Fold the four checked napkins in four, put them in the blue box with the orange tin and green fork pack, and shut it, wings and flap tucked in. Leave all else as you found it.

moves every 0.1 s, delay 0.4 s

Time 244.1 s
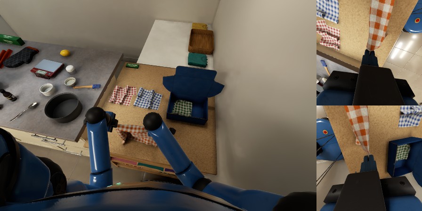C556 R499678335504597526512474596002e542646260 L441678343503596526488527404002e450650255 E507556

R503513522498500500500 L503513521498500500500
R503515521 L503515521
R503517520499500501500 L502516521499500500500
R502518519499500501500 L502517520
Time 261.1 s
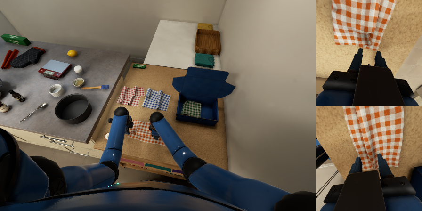C556 R500720342500600500521500598044e538641274 L451722351500600500478500402036e450648272 E507556

Re501512497 Le500511498
Re502514497 Le500513498
Re501515498 Le500514498
R500499500e501517498 Le500516498
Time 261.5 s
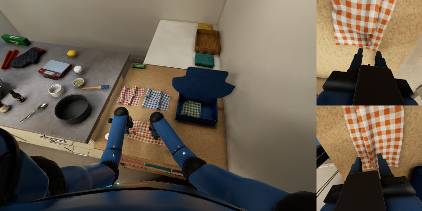C556 R500720342500600500521500598044e538642274 L451721351500600500478500402036e450648272 E507556

Re501519498 Le500518498
Re501520498 Le500519499
Re501521498 Le500520500
Re500521499 L500499500e500520500
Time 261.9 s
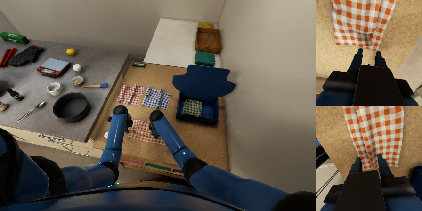C556 R500714342500600500521500598044e539643273 L451715351500600500478500402036e450649271 E507556

Re500520500 Le500520501
Re500520500 Le500520501
Re500520501 Le500520502
Re499520501 Le500520503
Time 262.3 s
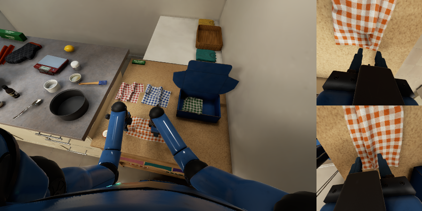C556 R500705342500600500521500598044e539643272 L451707351500600500478500402036e450649271 E507556

Re499519502 Le500519503
Re499517502 Le500518503
Re499515502 L500500500e500515503
Re499513502 L500501500e500513503
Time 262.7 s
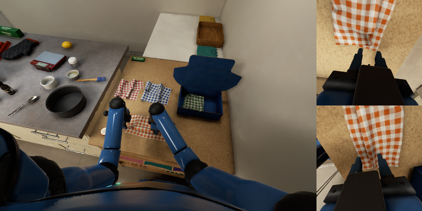C556 R500696342500600500521500598044e539643272 L451698351500600500478500402036e450649272 E507556

R500501500e499510502 Le500510503
Re499508501 Le500508502
hold
hold
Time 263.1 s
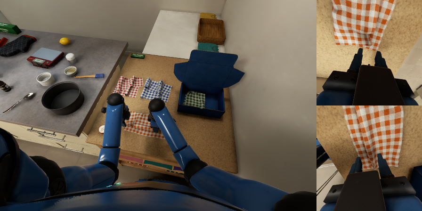C556 R500688342500600500521500598044e539642273 L451690351500600500478500402036e450648273 E507556

hold
hold
R500500501500499500500 L500500499500498500500
R500500503500497500500 L501500498500496500500
